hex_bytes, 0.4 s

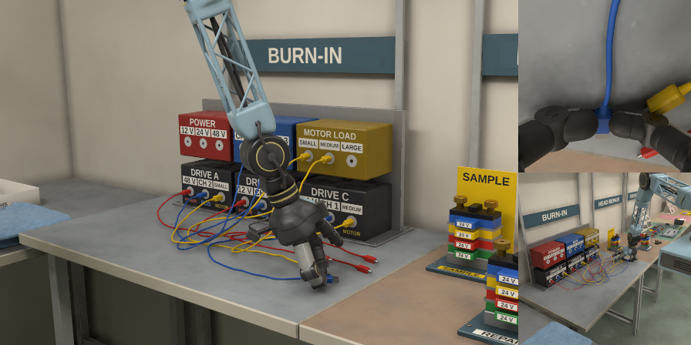R 113 472 1252, 39 92 5, 17 -13 98, 8, tips 0 -18 157, 30 120 162, 0 14 159, -30 125 156. Camera 1330, -1 20 98, 100 3 0

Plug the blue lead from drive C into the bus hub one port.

7CB818782800800800FFF800800800800800800800800800800800800
